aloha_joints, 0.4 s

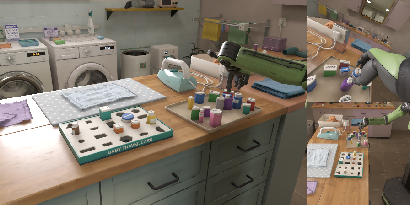R joints 3 48 104 -112 111, 399 -536 102, 15 -23 -96, -37 -92 16, 36, tips 15 21 124, 24 73 126, 6 73 125, -10 40 66. Torso joints 773. Base. Camera 130 521 467, 48 -78 -39, -85 -53 2
[0.050, 0.835, 1.818, -1.950, 1.930, 0.38, 0.015, 0.021, 0.124, 0.024, 0.073, 0.126, 0.006, 0.073, 0.125, -0.010, 0.040, 0.066, 0.773, 0.000, 0.000, 0.000]

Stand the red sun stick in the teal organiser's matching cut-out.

[0.053, 0.830, 1.810, -1.943, 1.926, 0.37, 0.015, 0.022, 0.124, 0.024, 0.073, 0.126, 0.006, 0.073, 0.125, -0.010, 0.040, 0.066, 0.773, -0.019, 0.001, -0.101]
